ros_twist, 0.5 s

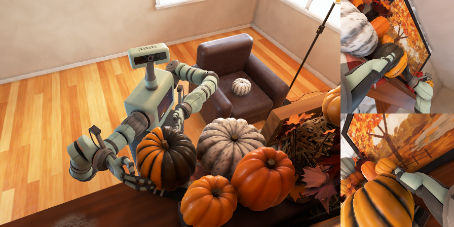R 289 -528 1697, 80 61 -3, 61 -79 8, 9, tips 44 74 59, 18 94 102, 3 98 105. L 231 -362 1655, -67 -73 16, -74 62 -27, 28, tips 47 -87 63, 22 -121 81, 1 -134 79. Camera 470 -741 2209, -30 59 -75, 91 42 -3

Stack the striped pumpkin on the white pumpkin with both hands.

right_twist: {linear: {x: -0.035, y: 0.070, z: 0.139}, angular: {x: -0.01, y: -0.01, z: -0.05}}
right_gripper: {position: 0.000}
right_thumb: {thumb_x: 0.000, thumb_y: 0.000, thumb_z: 0.000}
right_index: {index_x: 0.000, index_y: 0.000, index_z: 0.000}
right_middle: {middle_x: 0.000, middle_y: 0.000, middle_z: 0.000}
left_twist: {linear: {x: -0.035, y: 0.059, z: 0.132}, angular: {x: -0.05, y: -0.03, z: 0.14}}
left_gripper: {position: 0.023}
left_thumb: {thumb_x: 0.000, thumb_y: 0.000, thumb_z: 0.000}
left_index: {index_x: 0.000, index_y: 0.000, index_z: 0.000}
left_middle: {middle_x: 0.004, middle_y: 0.007, middle_z: 0.008}
